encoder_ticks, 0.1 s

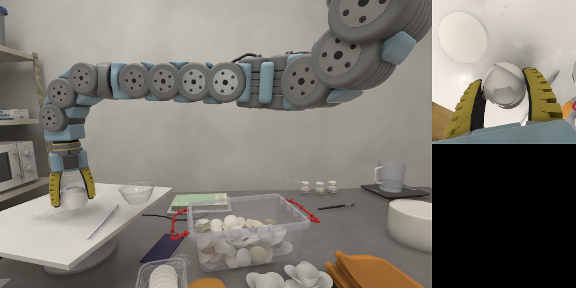R joints -50 32 -23 0 4 -32 44, 186 684 191, -1 -1 -100, 78 -63 0, 61. Torso joints 320. Base. Camera -291 178 410, 97 21 -14, 21 -98 -4
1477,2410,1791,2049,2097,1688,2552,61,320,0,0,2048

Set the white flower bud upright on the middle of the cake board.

1389,2408,1859,2051,2076,1688,2502,58,320,0,0,2048
